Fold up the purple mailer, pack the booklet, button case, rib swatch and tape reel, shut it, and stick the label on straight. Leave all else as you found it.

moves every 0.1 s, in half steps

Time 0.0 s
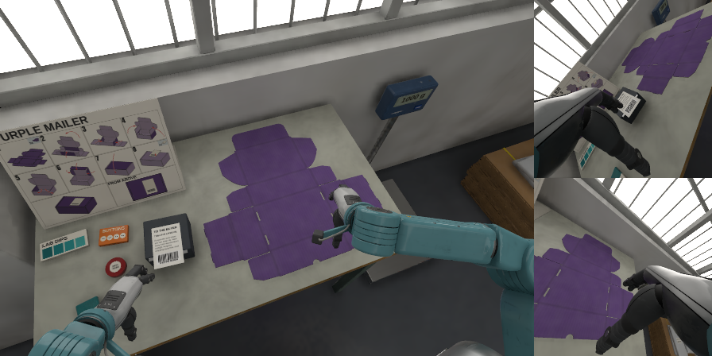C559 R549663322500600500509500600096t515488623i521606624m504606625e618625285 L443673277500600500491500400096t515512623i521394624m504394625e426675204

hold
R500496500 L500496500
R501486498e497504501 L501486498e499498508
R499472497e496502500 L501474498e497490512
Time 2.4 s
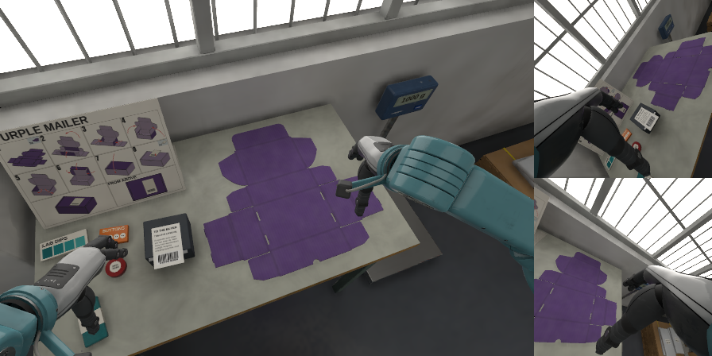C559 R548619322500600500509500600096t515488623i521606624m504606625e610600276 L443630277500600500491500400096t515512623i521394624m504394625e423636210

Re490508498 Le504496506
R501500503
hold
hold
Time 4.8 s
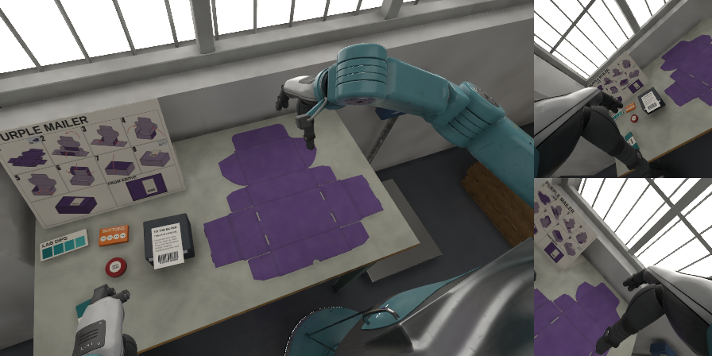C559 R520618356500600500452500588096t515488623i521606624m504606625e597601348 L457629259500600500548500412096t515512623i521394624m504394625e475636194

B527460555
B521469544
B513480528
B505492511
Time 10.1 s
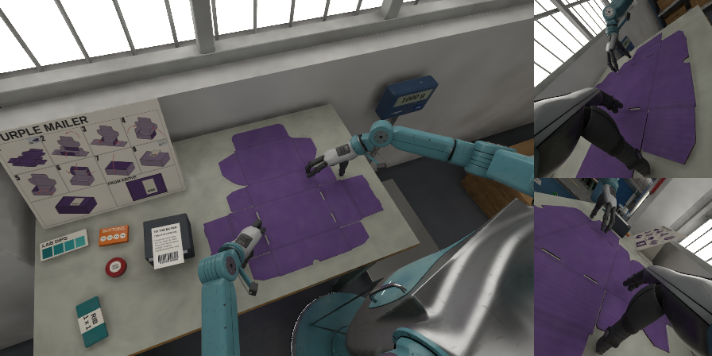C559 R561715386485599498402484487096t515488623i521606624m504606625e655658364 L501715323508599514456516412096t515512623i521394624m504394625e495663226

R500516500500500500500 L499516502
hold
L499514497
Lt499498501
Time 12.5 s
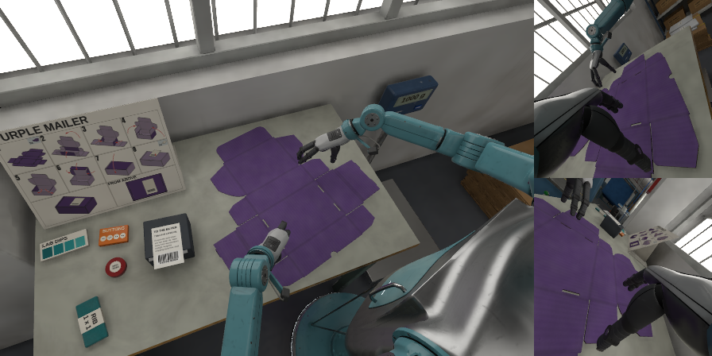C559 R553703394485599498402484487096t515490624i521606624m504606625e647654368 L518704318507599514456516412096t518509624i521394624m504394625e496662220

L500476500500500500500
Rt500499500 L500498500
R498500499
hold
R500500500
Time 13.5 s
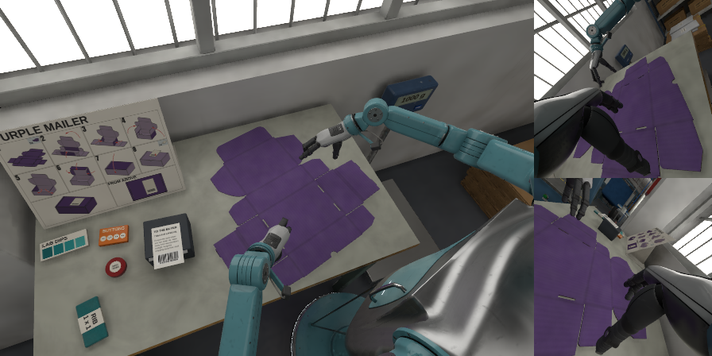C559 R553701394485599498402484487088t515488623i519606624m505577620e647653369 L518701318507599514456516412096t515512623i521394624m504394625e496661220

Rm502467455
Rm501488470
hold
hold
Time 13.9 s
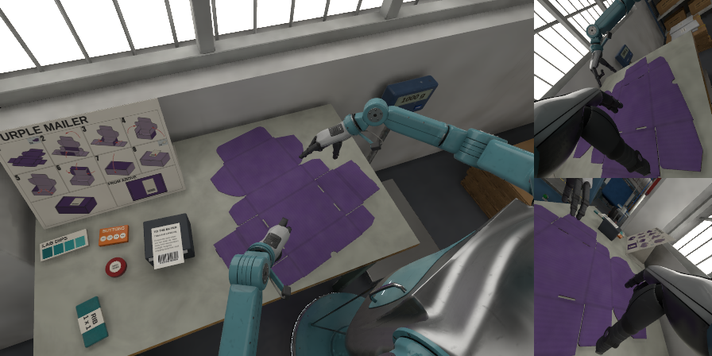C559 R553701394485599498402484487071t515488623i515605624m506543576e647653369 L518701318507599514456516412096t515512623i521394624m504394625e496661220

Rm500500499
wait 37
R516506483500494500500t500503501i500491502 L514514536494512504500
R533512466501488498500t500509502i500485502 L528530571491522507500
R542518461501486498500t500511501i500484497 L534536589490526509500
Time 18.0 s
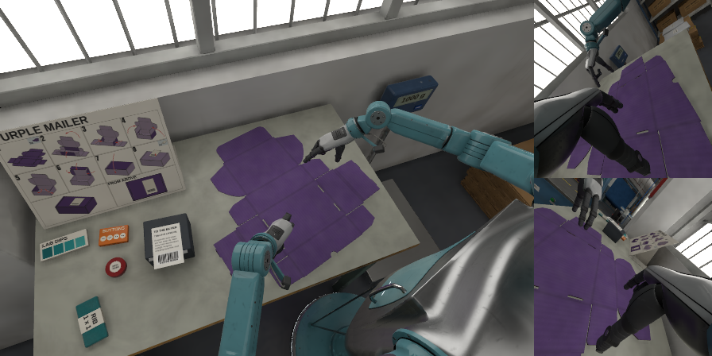C559 R556702391485599498403485483064t515491624i515597625m506543575e651654368 L520704325506599510449511415096t515512623i521394624m504394625e496665231

R540516460501486498500t500512501i500488493 L534536587488526508500
R539516457501486498500t500509498i500490486 L532536586488526508500
R539516457499486497500t500509493i501491486 L531534579491524507500
R540516458499486497500t500511485i500497492 L521532549494514504500
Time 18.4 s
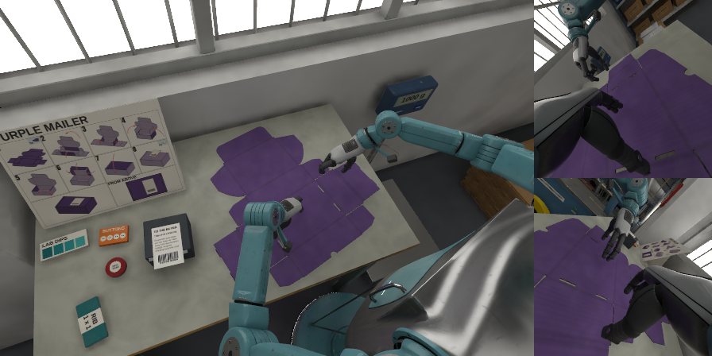C559 R565705382487599497405486473041t516505623i516580612m506543575e659655366 L527712343501600500433501426096t515512623i521394624m504394625e501666256

R540516458501486498500t500511484i500497495 L508530518
R539516457501486498500t500507494i500498499 L499528502502500501500
R539516457499484497500t500507502i502490496m500500497 L499526497
R540516460499484497500t500501497i500500499m500500499 L499524497
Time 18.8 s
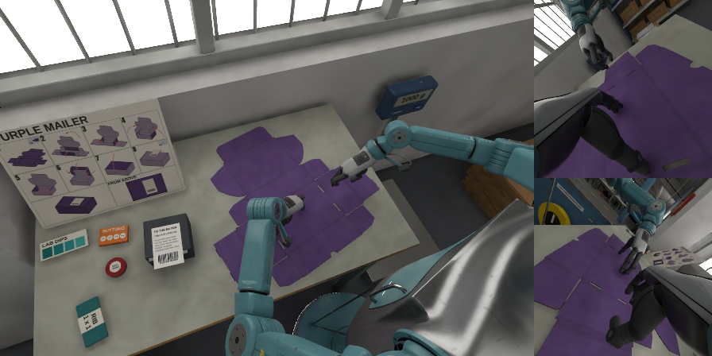C559 R573708372488599496408488463028t516516612i516576608m506543574e667655363 L528716346501600502431502427096t515512623i521394624m505395624e503667259

R540518460499486497500t500505495i501496498m500500499
R537518461501486498500t500498495i499505501m500500501 Lm499498501
R537516461501486496500t500498498m500500501
R538516459500486496500 Lm498497502
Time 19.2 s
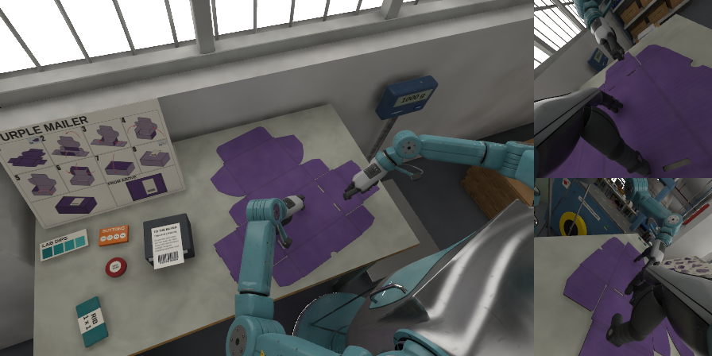C559 R582712363491599496412490453027t516518607i516576607m506543574e674654361 L528716346501600503431503427096t515513623i521394624m505395624e503667259

R540516460499486497500i500501500
R539516462501486498500
R536516465501486498500 Lm498496501
R522510478
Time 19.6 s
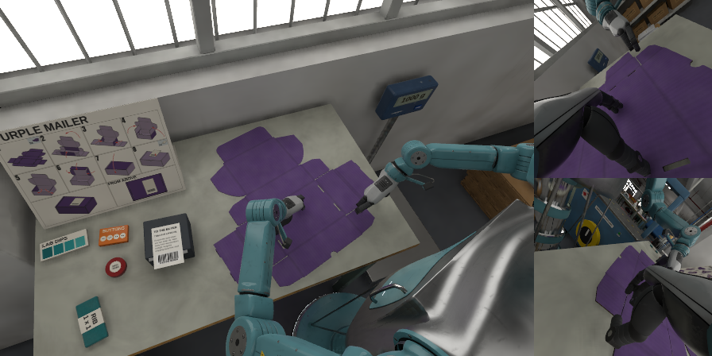C559 R591715355492600496417491444029t516516607i516577607m506543574e679652359 L528716346502600503431503428096t515513623i521394624m505395625e503667258

Lt499499500
Lm497495501
R499502502 Lt499498500
hold
L499522497t500497500m497495500
Lt500494501m497495500
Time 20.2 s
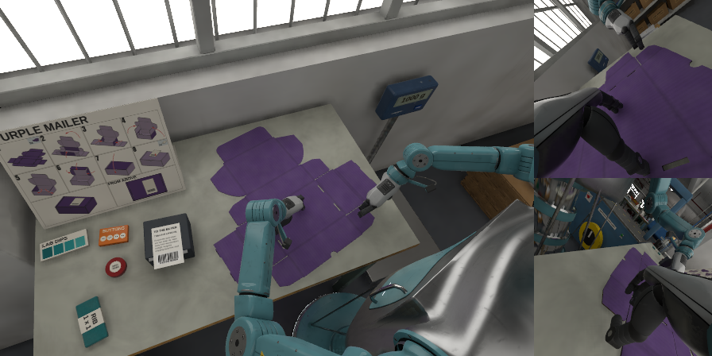C559 R592716353493600495418491444029t516516607i516577607m506543574e680652358 L528716346502600503431503428096t515512622i521394624m504394626e503667258

R499502504
Lm497495500
hold
hold
Lm497495500
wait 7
Lt501496501m496495500
hold
hold
Lm497496500
Lm497497500
hold
Lt500495501
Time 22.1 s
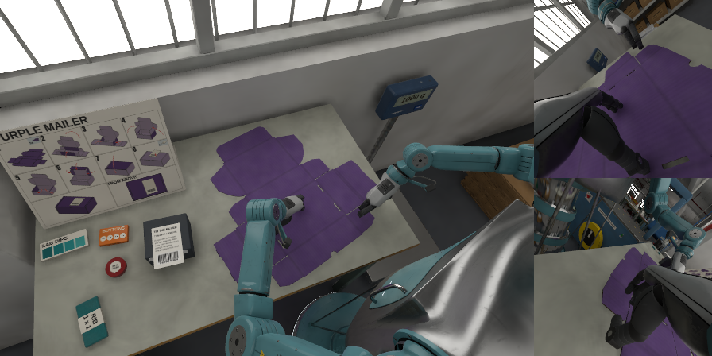C559 R591716353493600495418491444029t516516607i516577607m506543574e680652358 L528716346501600502431503428096t516511622i521394624m504392625e503667259

Lm498498501
hold
Lm498499501
hold
hold
Lm498500501
Lm499500501
hold
hold
Lm499501501
hold
hold
Lm499501502
Lm499502502
hold
hold
hold
hold
hold
Lm499502501
Lt499495501
hold
hold
Lm499503502
hold
hold
L500522496
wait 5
Lm499503501
hold
hold
hold
R499504502 Lm499504502
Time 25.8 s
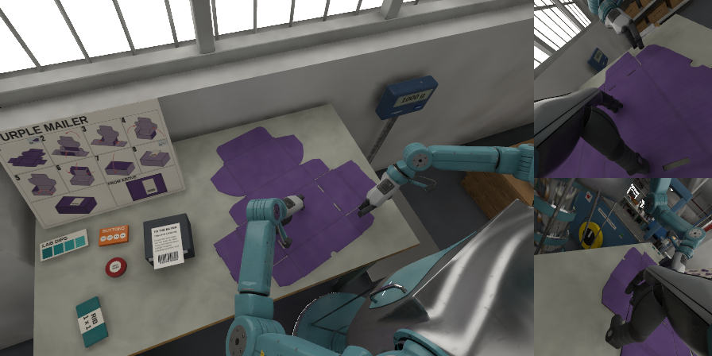C559 R592716354493600495418491444029t516516607i516577607m506543574e680652358 L528716346501600502431503427096t515511622i521394624m504393625e503667259

R494522500
R489538496 L500524496
R484530491
R481512488
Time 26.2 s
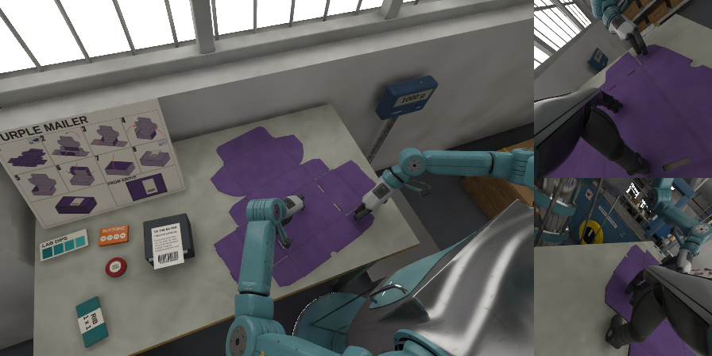C559 R589720352493600496418492444029t516516607i516577607m506543574e678655357 L528716346501600503431503427096t515511622i521394624m504393625e503667259

R478508485e484508502
R478506485497500503500
R485504490489500513500
R488502491480498524500
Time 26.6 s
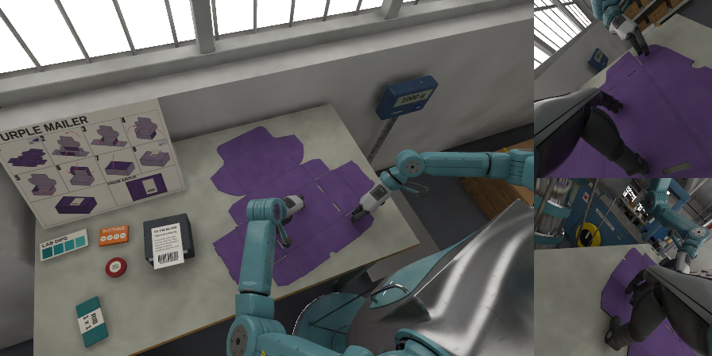C559 R587720350488599492418485444031t517514607i516577607m506543574e676656358 L528716346501600503431503427096t514511622i521394624m503394625e503667259

R493500495477498532500t499503499 Lt501496501
R495498496478500534500 Lm500503501
R494494498481500527500t499505499 Lt502496501
R494486498486500518500t499505499 Lm501502501
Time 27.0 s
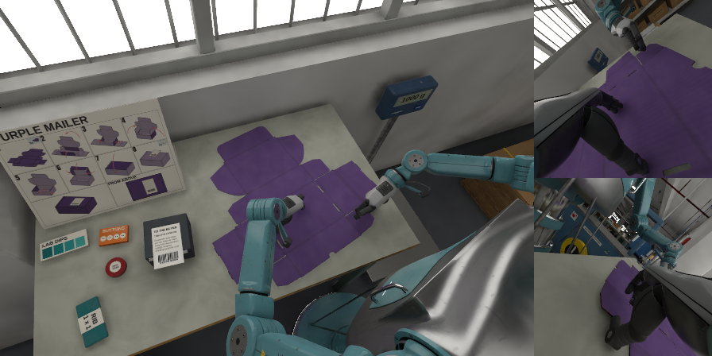C559 R587717350470593479424463447030t517515607i516577607m506543574e679657354 L528716346501600503431503427096t514511622i521394624m504395625e503667259

R493478497t499504499 Lt503496501
R490474494496500505500t498504499
R489482496 Lm500501502
Lt503496501
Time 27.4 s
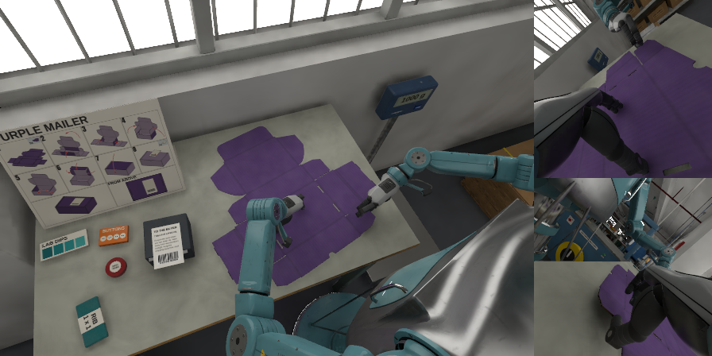C559 R586713350467592477424460448029t516516607i516577607m506543574e681656354 L528716346501600503431503427096t514511622i521394624m504395625e503667259

Lm500501502
Lt504496501
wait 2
R489486496t498503499 Lm500500501
R484472491
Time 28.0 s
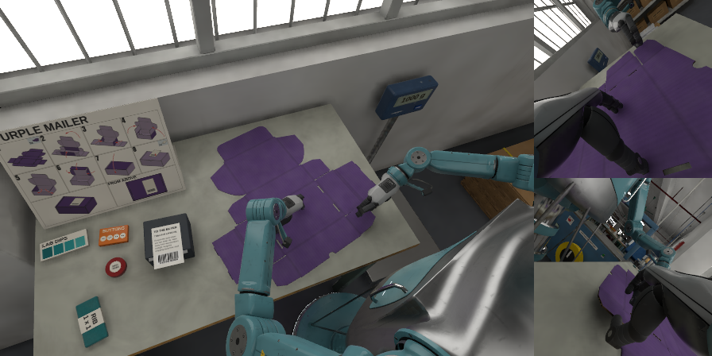C559 R586712349467592477424460448029t516516607i516577607m506543574e681656354 L528716346501600503431503428096t515510622i521394624m504394625e503667259

R478468489t498503499 Lt504496501
R477470489
R472472484501500498500 Lt505497501
R471478482504500495500
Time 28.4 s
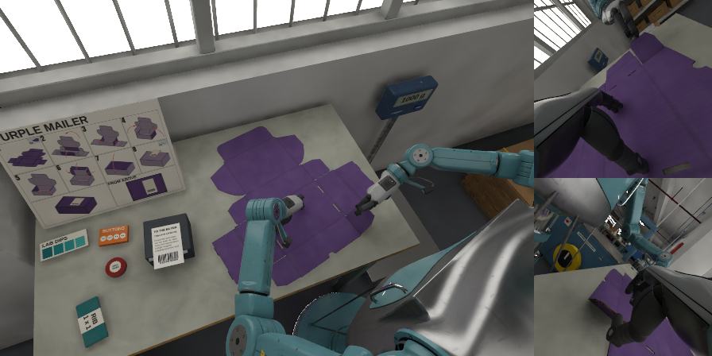C559 R582705347468592478424461448027t516519606i516577607m506543574e680654356 L528716346501600503431503428096t515510622i521394624m504394625e503667259

R465482480505500493500t499500500 Lm500500501
R461486478504500495500
R458494475501500496500t500499500
R457506472e464518505 Lt505497501m499499501
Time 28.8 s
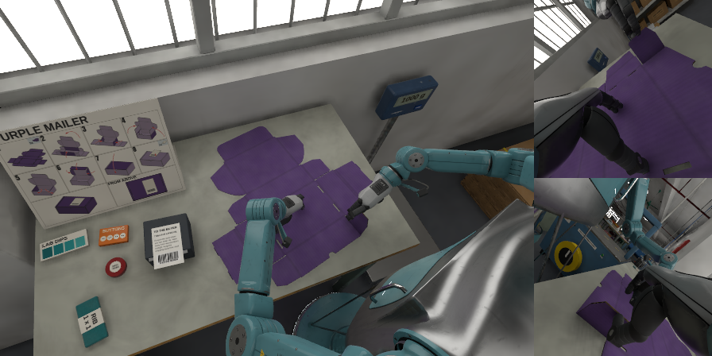C559 R574703342472594481422466447027t515519606i516577607m506543574e675656358 L528716346501600503431503428096t515510622i521394624m505394625e503667259

R457514472t501498500
R459522473
R461530474503500497500
R466538478504500495500t501498500
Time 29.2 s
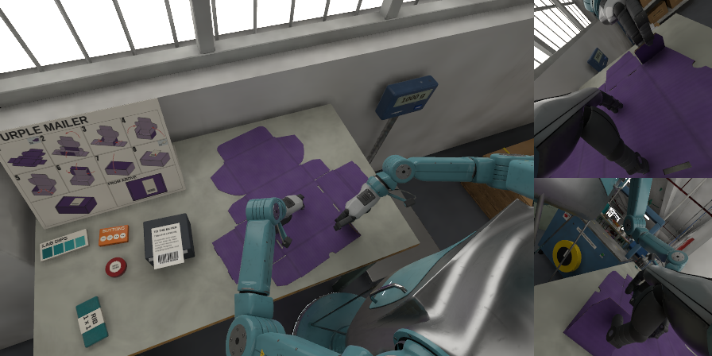C559 R566707336473594481422467446028t515517606i516577607m506543574e666661357 L528716346501600503431503428096t515510623i521394624m504394625e503667259

R472540484505500493500 Lt505497501
R479540487505500493500
R486536492505500493500 Lm499498501
R491530496t500499500
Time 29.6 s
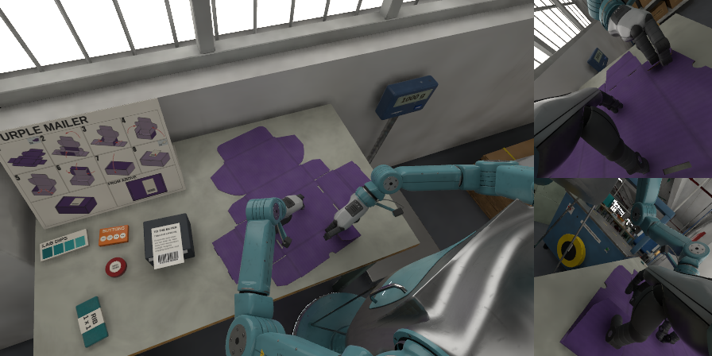C559 R561715333478596485421473445029t516516607i516577607m506543574e660665355 L528716346501600503431503428096t515510623i521394624m504394625e503667259

R496524500
R500514500501500498500 Lt505497501
R507480505 Lt505497501
R513440510
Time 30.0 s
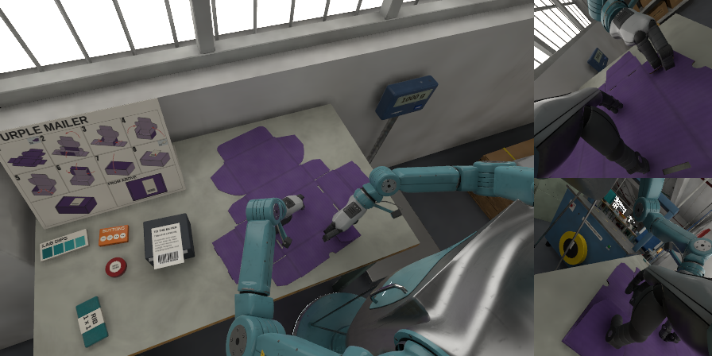C559 R562715333480597486420475445029t516516607i516577607m506543574e659665355 L528716346501600503431503428096t516510623i521394624m504394625e503667259

R523410518
R535412525
R549434539501500496500t500501500
R556460555503500493500
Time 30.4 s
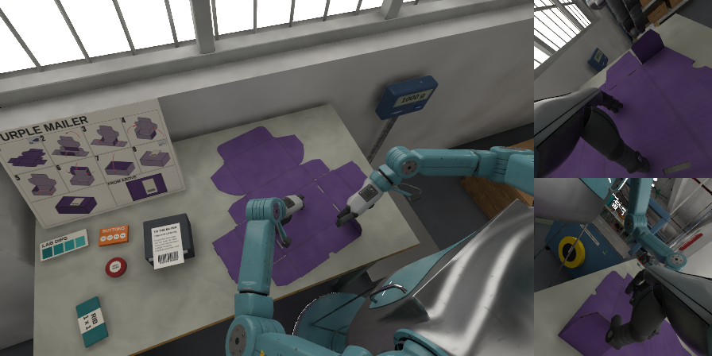C559 R569698338480597487420476445029t516516607i516577607m506543574e667657361 L528716346501600503431503428096t516510623i521394624m504394625e503667259

R535484574505504493500 Lm499497501
R508504589503508493500
R487516598502510494500
R476518598501510496500
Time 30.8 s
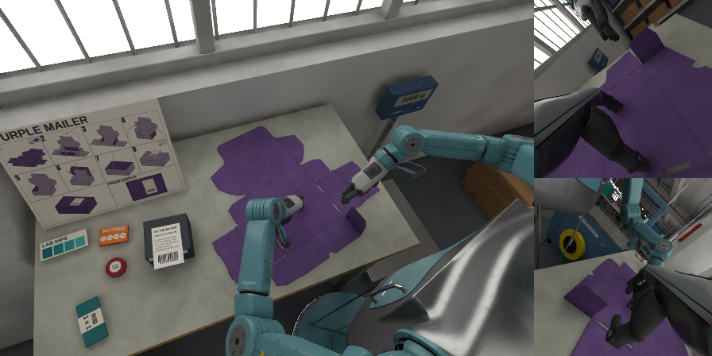C559 R573697356484598490416481449028t516517607i516577607m506543574e669652365 L528716346501600503431503428096t516510623i521394624m504394626e503667259

R472518597501510496500 Lt504497501
R472520597502512494500
R473520595504512495500 Lt503497500
R473522595504512495500 Lm499497500
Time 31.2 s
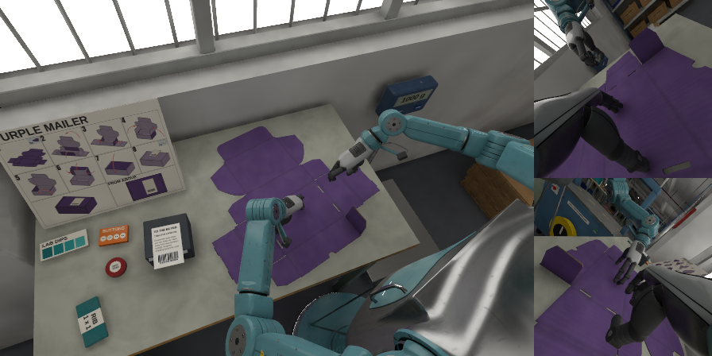C559 R567701377486599492412484455028t516517607i516577607m506543574e659652368 L528716346501600503431503428096t516509623i521394624m504394626e503667259

R473534590504512495500
R473548584504512495500
R473560578505510493500 Lt503498501
R474562569506510491500
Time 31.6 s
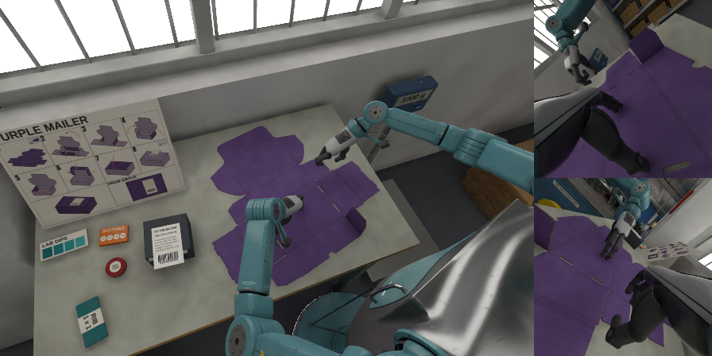C559 R562709393489599495409488462028t516517607i516577607m506543574e644653369 L528716346501600503431502428096t516509622i521394624m504393625e503667259

R483540543 L502524494
R494516515
R500504504
hold
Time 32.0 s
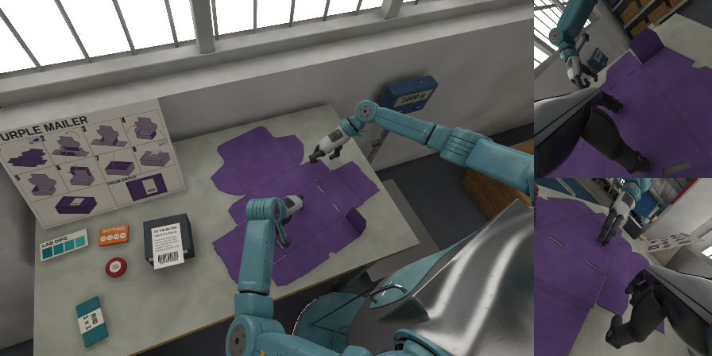C559 R560715400492600497407491464028t516517607i516577607m506543574e637653369 L528716346501600503431502428096t516510623i521394624m504394625e503667259

R499502502500502500500
hold
Lt502497500
hold
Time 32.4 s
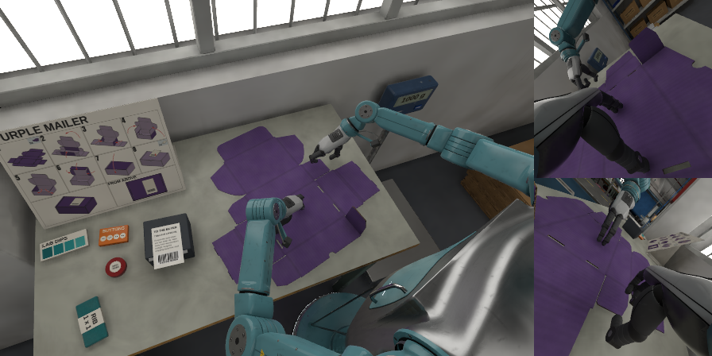C559 R560715400492600497407491465028t516517607i516577607m506543574e637653369 L528716346501600503431502428096t516509623i521394624m504393625e503667259

hold
hold
hold
hold
Lm499498501
hold
hold
hold
Lm499499501
hold
hold
Lt502497501
hold
hold
hold
hold
Lt501497501
hold
hold
Lm500498501
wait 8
Lt502497500
hold
R499504502
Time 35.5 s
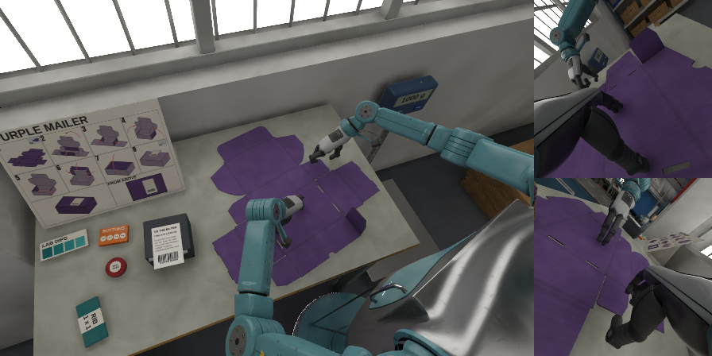C559 R560715400492600497407491465028t516517607i516577607m506543574e637653369 L528716346501600503431503427096t516509622i521394624m504393625e503667259

R496522499500502500500
R492540493
R486534488500502500500
R481514488
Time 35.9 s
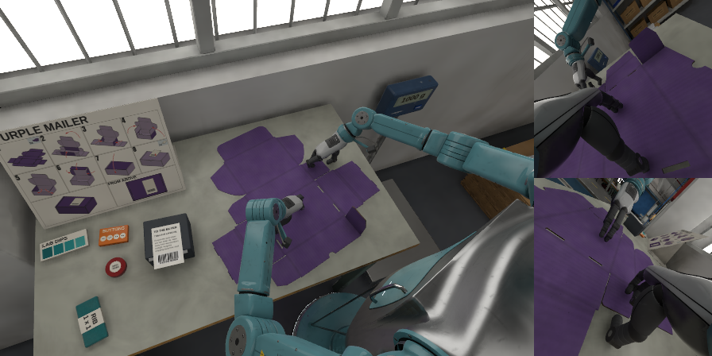C559 R558720399491600497406491466028t516517607i516577607m506543574e635655367 L528716346501600503431503427096t516509622i521394624m504393625e503667259

R478508485
R477506487497500501500
R483504489493500512500
R487502490489500528500 Lm499499500
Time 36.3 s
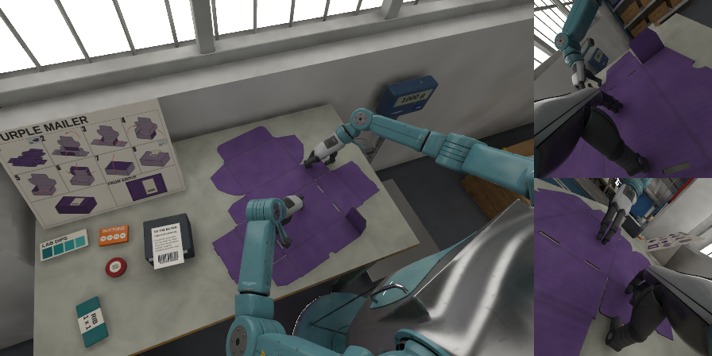C559 R556720397487599495407486467031t515514608i516577607m506543574e634655367 L528716346501600503431503427096t516510622i521394624m504394625e503667259

R490500492488500536500t501503499
R494498493485500537500
R495494491488498530500t502504498 Lm500500501
R495486491491498522500e510508496
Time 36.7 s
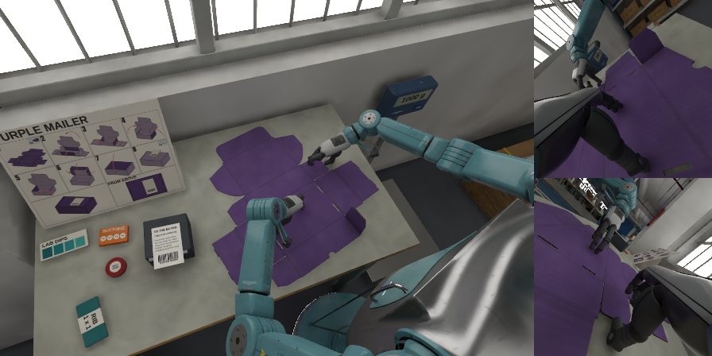C559 R555718397465593489412464468031t514514607i516577607m506543574e636659364 L528716346501600502431502427096t517510622i521394624m504392624e503667259

R491478490t503505498e515502500 Lm500501502
R487474489 Lm500501502
R486482488t504504498
Rt504503499
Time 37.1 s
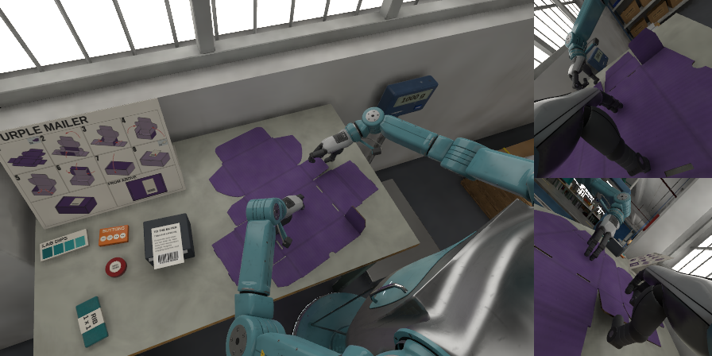C559 R555713396462592487414460469028t514517606i516577607m506543574e639658365 L528716346501600503431502427096t517510622i521394624m504392625e503667259

Lt500497501m501501501
Lm501502501
Rt504501499
Lt499496501
hold
R487492489t505500499 Lm501501502
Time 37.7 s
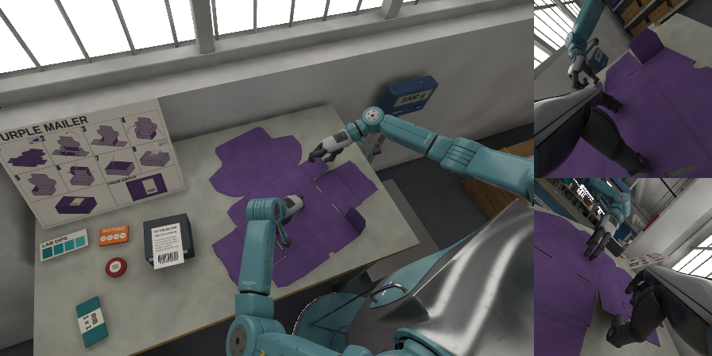C559 R555713396462592487414460469027t515518606i516577607m506543574e639658365 L528716346501600503432503427096t517511622i521394624m504393625e503667259

R483480484t505500500
R480474481
R478474480 Lt498496501
R474476479498500499500t504499500
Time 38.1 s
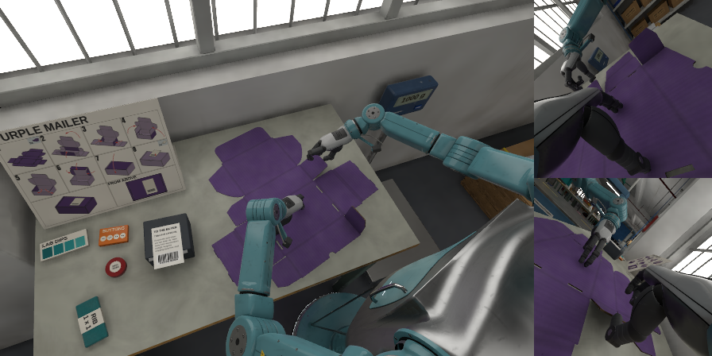C559 R552707394462592487414460469028t517518606i516577607m506543574e641658366 L528716346501600503432503427096t517511622i521394624m504393625e503667259

R470480477500502496500t503499500
R467486476501502492500t502499500
R464492473504500491500
R458502470t501498500 Lt498496500m501502501
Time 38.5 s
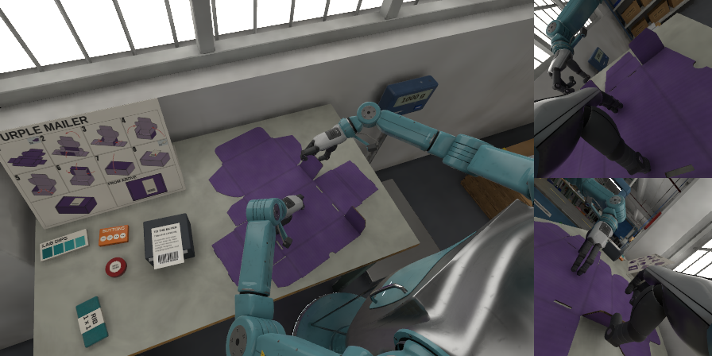C559 R547702391466593489412464469027t518518606i516577607m506543574e639656367 L528716346501600503432503427096t517510622i521394624m504393625e503667259

R454512469
R455526467 Lt498496500
R456540470t500496501 Lt498497501
R461546474499500497500t499494501
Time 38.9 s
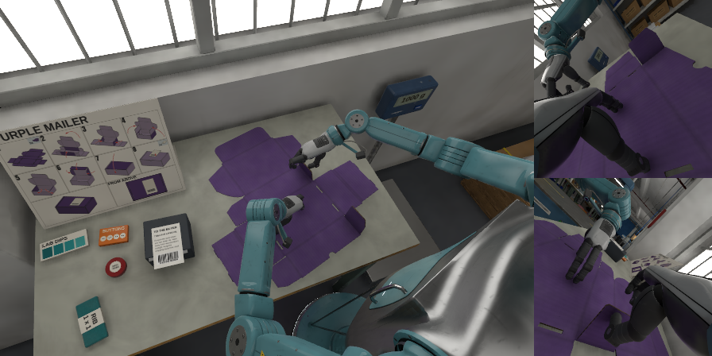C559 R537705384468594489411466468029t518517607i516577607m506543574e633658364 L528716346501600502432503427096t517510622i521394624m504393625e503667259

R464536477500500494500t498497500 Lt497496501
R471538482503500493500
R475540488503500493500t498499500
R483538493503500493500t499500499 Lm501503502
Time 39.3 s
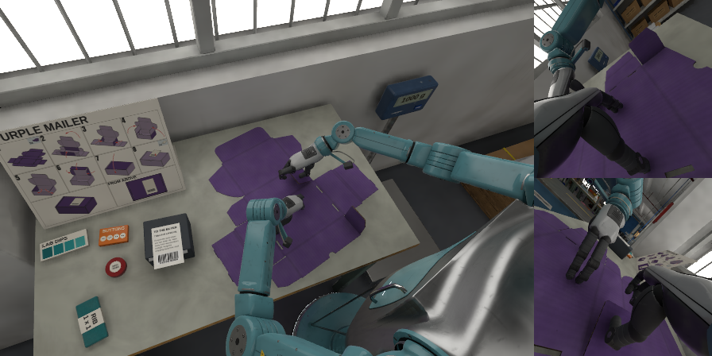C559 R530713379473596490410471468031t517514607i516577607m506543574e624659361 L528716346501600502432503427096t517510622i521394624m504393625e503667259

R489532496502500494500 L500522494
R494526498t499501499 L494492498
R497520501 L485452500t497496500
R505488504e514492512 L475422492497504501500t499501501m501502500
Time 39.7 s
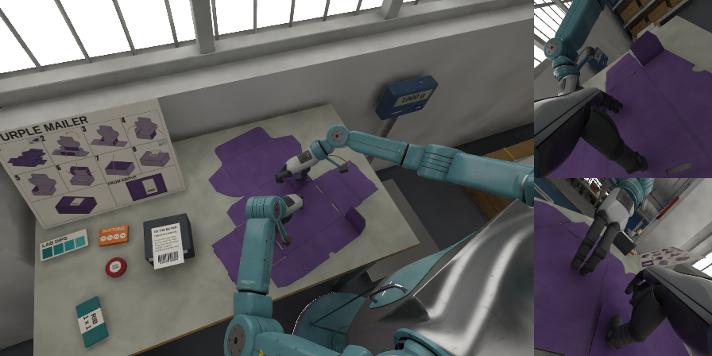C559 R529717379475597491409474468029t516516607i516577607m506543574e621658360 L527712346500600501431501427096t514507623i521394624m505396627e502666259

R514446508t499500500 L469420470501506498500t501504501m500499499
R525408514500500500500 L469438442504510495500m499498499
R537404510501498498500 L470458419506514491500t501503500m499498499e469490425
R547424491504494489500 L469472410506516491500
